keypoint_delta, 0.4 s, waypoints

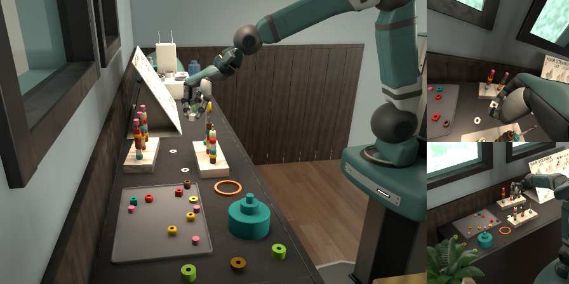R -52 286 871, -16 94 -31, -90 -1 44, 3, tips 15 34 124, 16 60 125, 7 45 63. Base. Camera 454, 0 39 92, 100 0 0

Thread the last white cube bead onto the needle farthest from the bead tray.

R529488586484500508496500510t501510497i502491497m500500500 B500500500
